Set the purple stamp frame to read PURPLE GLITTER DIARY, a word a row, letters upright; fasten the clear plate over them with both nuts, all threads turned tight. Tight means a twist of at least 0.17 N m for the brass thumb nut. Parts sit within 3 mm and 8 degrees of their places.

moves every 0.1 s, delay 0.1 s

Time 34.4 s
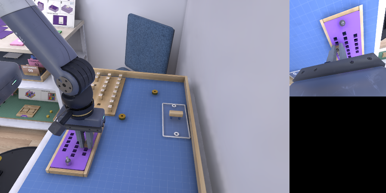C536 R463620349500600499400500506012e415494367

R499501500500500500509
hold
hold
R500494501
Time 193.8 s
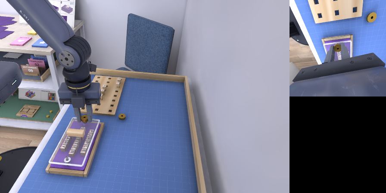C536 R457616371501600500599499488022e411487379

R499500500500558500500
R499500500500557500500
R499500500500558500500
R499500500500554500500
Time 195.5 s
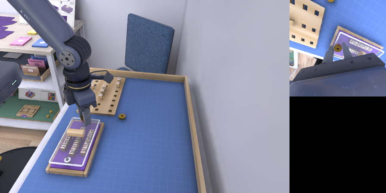C536 R457616371500600500575499434030e411487379

R499499500500442500500
R499500500500443500500
R500500500500442500500
R500499500500442500500
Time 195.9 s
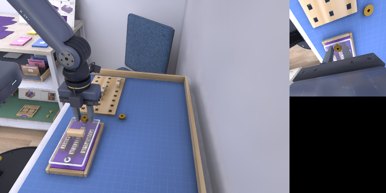C536 R457616371501600499599499513030e411487379

R499499499500442500500
R499499499500443501500
R499500500500443501500
R499500500500442500500
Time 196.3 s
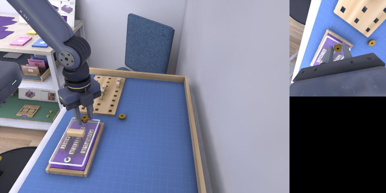C536 R457616371500600499554500584030e411487379

R499500500501443500500
R500499500501443500500
R500499500500442500500
R499499499500443500500
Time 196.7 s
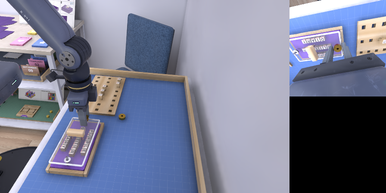C536 R457616371500600500472500596030e411487379

R499500500500443500500
R499500500500443500500
R499500500500442500500
R499499499500442500500
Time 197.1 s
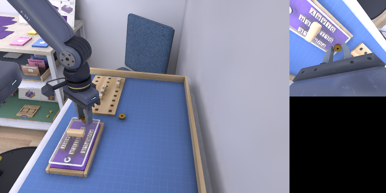C536 R457616371500600500409500541030e411487379

R499499499500443500500
R499499500500443500500
R499500500501442500500
R500500500501443500500
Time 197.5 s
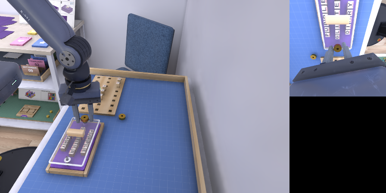C536 R457616371500600499409500458030e411487379

R500499500500443500500
R499499500500456500470
R499500500500478500500
R499500499
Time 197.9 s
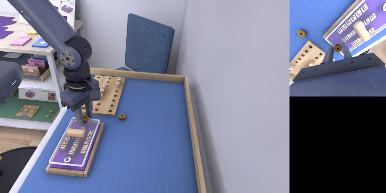C536 R457616371500600500459500409023e411487379

hold
R499500500500513499500
R499500500500536499500
R499500500500552500500
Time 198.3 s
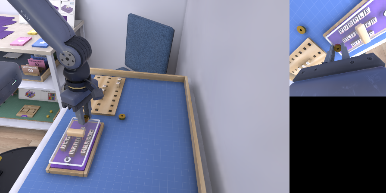C536 R457616371500600500448500414022e411487379

R499500500500557500500
R499500500500557500500
R499500500500558500500
R499500499500558500500
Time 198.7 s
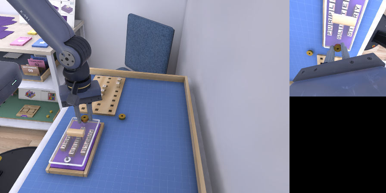C536 R457616371500600500402500482022e411487379

R499500499500558500500
R500500500500558500500
R500500500500558500500
R500500500500557500500
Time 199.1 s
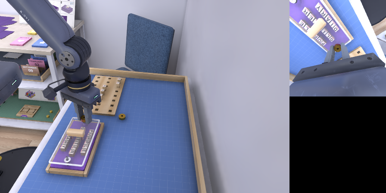C536 R457616371500600500422500563022e411487379

R499500500500557500500
R499500499500558500500
R499500499500558500500
R499500500500557500500
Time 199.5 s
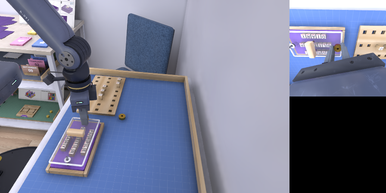C536 R457616371501600500497500600022e411487379

R499500500500557500500
R499500500500558500500
R499500500500557501500
R499500500500557501500
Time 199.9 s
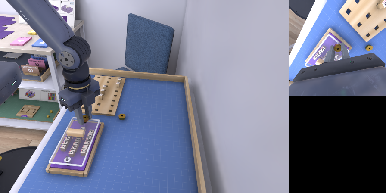C536 R457616371501600500574499567022e411487379

R499500499500558500500
R499500499500558500500
R499500500500557500500
R500500500500557500500
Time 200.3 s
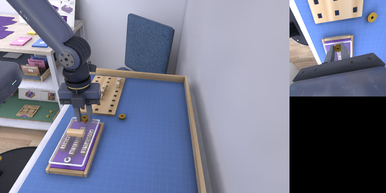C536 R457616371501600500599499487022e411487379

R500500500500557500500
R500500500500557500500
R499500500500557500500
R499500500500545500500
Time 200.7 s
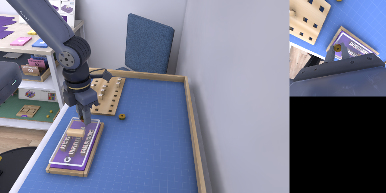C536 R457616371501600500556499417022e411487379

R499500500500522501500
hold
hold
R499500500500500500500
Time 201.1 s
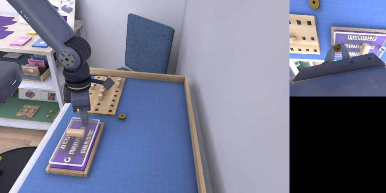C536 R457616371500600500529500404022e411487379

hold
R499500500500500500510
R499500500500500500508
hold
R500499499
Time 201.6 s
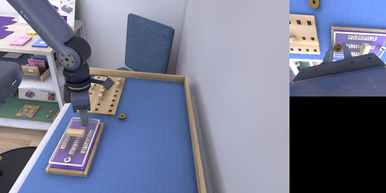C536 R457616371500600500529500404030e411487379

R500499499500487500500
R499499500500464500500
R499500500500449500500
R499500500500444500500
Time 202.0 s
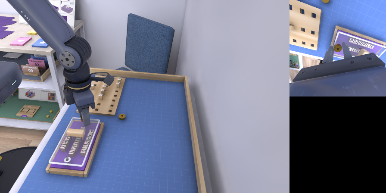C536 R457616371500600499568500426030e411487379

R500499500500443500500
R500499500501442500500
R499499499501443500500
R499500499500442500500
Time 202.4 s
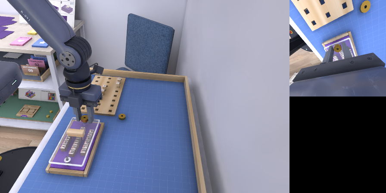C536 R457616371500600500600500503030e411487379

R499500500500442500500
R499500500500442500500
R499499500500444500500
R500499500500443500500
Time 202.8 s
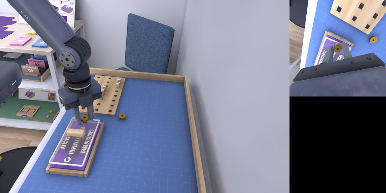C536 R457616371500600499563500578030e411487379

R500499500500443500500
R499500499500442500500
R499500499500443500500
R499499500500443500500
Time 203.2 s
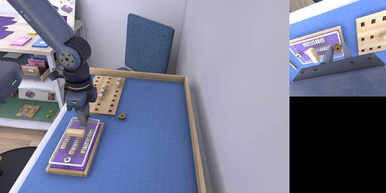C536 R457616371501600499482501598030e411487379

R499499500500443500500
R499499500500442500500
R500500500500442500500
R500500500500443500500
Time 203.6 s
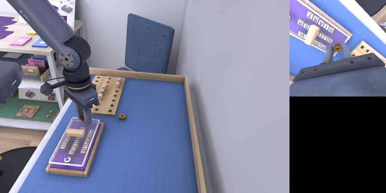C536 R457616371501600500414501551030e411487379

R499500500500443500500
R499499499500443500500
R499499499500443500500
R499499500500443500500
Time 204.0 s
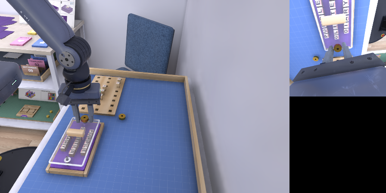C536 R457616371501600500405500468030e411487379

R499500500500442500500
R500500500500442500500
R500499500500456500470
R499499500500479500500
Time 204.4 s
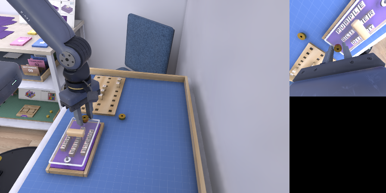C536 R457616371500600500456500410026e411487379

hold
hold
R499500499500513500500
R499500499500536500500
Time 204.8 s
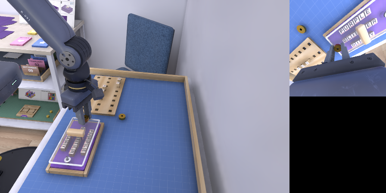C536 R457616371500600500454500411022e411487379

R499500500500552500500
R499500500500557500500
R499500500500557500500
R499500500500557500500
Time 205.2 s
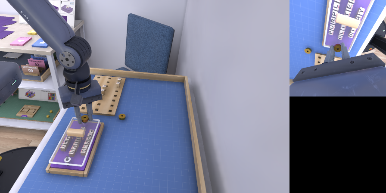C536 R457616371500600500404500472022e411487379

R499500500500557500500
R499499500500558500500
R499499500500557500500
R500499500500557500500
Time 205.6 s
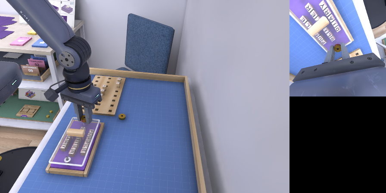C536 R457616371500600500416500554022e411487379

R500499500500558500500
R500499499500557500500
R499499499500557500500
R499499500500557500500
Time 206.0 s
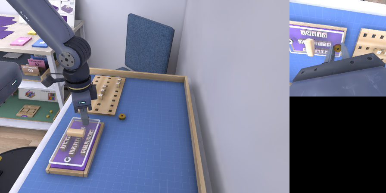C536 R457616371501600500487500599022e411487379

R499499500500557500500
R499499500500558500500
R499499500500558500500
R499499500500557501500
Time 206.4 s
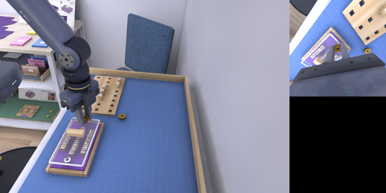C536 R457616371501600500566500575022e411487379

R499499500500557501500
R499499499500558500500
R499499499500557500500
R499499500500557500500
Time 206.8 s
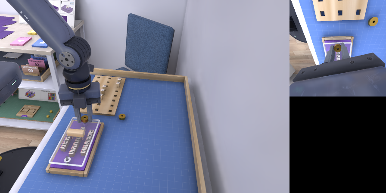C536 R457616371500600500600499498022e411487379

R500499500500557500500
R499499500500557500500
R499499500500558500500
R499499500500557500500
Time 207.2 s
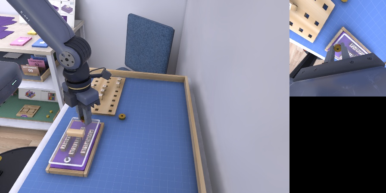C536 R457617371501600500564499423022e411487379

R499499500500545500500
R499499500500522500500
hold
hold
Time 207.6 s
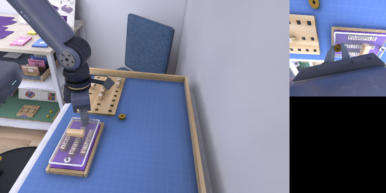C536 R457617371500600499528499404022e411487379

R499499500500500500510
R499499500500500500508
hold
hold
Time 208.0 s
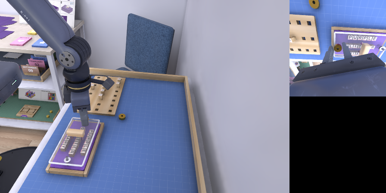C536 R457616371500600499528499404030e411487379

R500499499500496500500
R500499499500476500500
R499500500500455500500
R499500500500445500500
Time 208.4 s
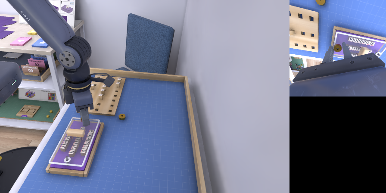C536 R457616371500600499559499419030e411487379

R499499500500443500500
R499499500501443500500
R499500500501442500500
R500500499500443500500
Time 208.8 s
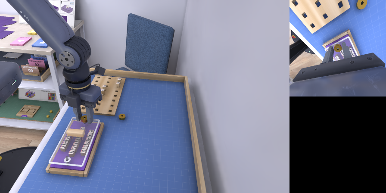C536 R457616371500600500600500492030e411487379

R500499499500442500500
R499499500500443500500
R499499500500443500500
R499500500500442500500
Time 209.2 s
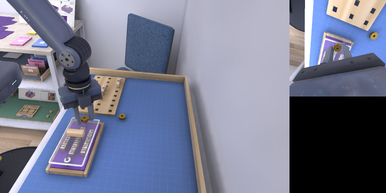C536 R457616371500600500571500570030e411487379

R499500500500443500500
R499500500500443500500
R499499500500442500500
R500499500500442500500
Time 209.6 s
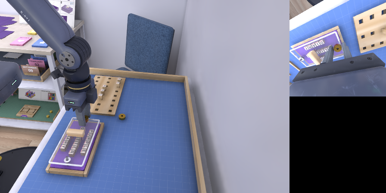C536 R457616371500600500493500600030e411487379

R499499500500442500500
R499500499500443500500
R499500499500443500500
R500499500500443500500
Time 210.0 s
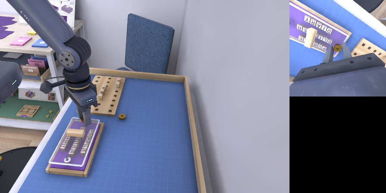C536 R457616371500600500419501559030e411487379

R500499500500443500500
R499499500500442500500
R499500500500443500500
R499500500500443500500
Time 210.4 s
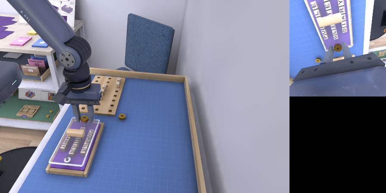C536 R457616371500600500402500478030e411487379

R499499499500443500500
R499499499500442500500
R499499500500446500470
R500500500500467500500
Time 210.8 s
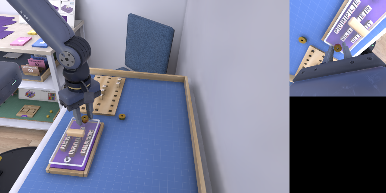C536 R457616371500600499451500413026e411487379

R500500500500488500500
hold
R499500500500504500500
R499500500500524500500
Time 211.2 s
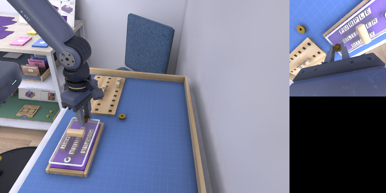C536 R457616371500600499459499409022e411487379

R499500500500546500500
R499500500500557500500
R499500500500558500500
R499500500500558500500
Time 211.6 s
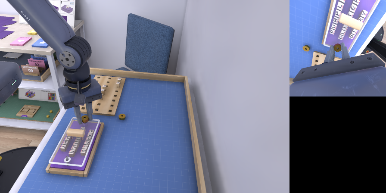C536 R457616371500600500407500463022e411487379

R499500500500559500500
R499500500500559500500
R499500500500559500500
R499499500500559500500
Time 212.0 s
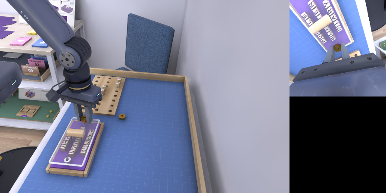C536 R457616371500600500412500548022e411487379

R499499500499559500500
R500499499499558500500
R500499499500559500500
R500499500500559500500
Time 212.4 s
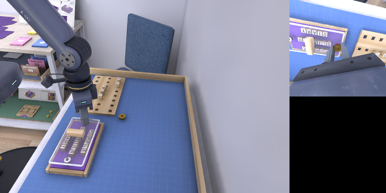C536 R457616371500600500482500598022e411487379

R499499500500559500500
R499499500500559500500
R499499500499559500500
R499499500499559500500
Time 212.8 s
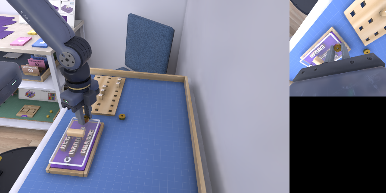C536 R457616371500600500564500576022e411487379

R499499500500558500500
R499499499500559500500
R499499499500559500500
R499499500499559500500
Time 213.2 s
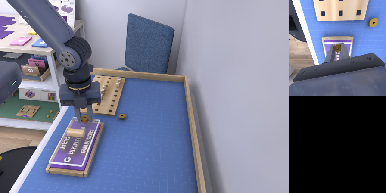C536 R457616371500600500600500500022e411487379

R499499500499556500500
R499499500500535500500
R499499499500514500500
hold
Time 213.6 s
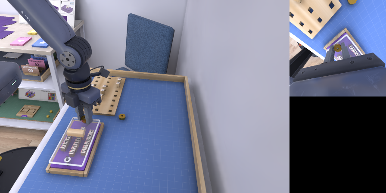C536 R457616371500600499587500450024e411487379

hold
R499499500500514500500
R499499500500526500500
R499499500500519500500
